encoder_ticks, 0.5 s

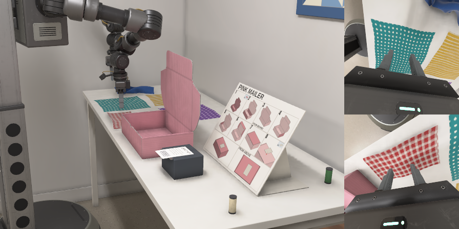R joints 77 21 -119 115 -63 -26 26, 375 -165 862, 2 0 -100, 42 91 1, 46. L joints 86 21 -115 94 -64 -7 60, 508 170 913, 1 0 -100, 97 -22 2, 44. Torso joints 856. Base. Camera -465 -1983 1412, 50 81 -29, 85 -52 1
2929,2290,692,3356,1327,1756,2338,46,3026,2283,740,3123,1325,1974,2734,44,856,0,0,2048

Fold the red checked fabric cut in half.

2924,2276,689,3320,1349,1779,2218,46,3031,2299,735,3091,1328,1998,2690,45,856,0,0,2048
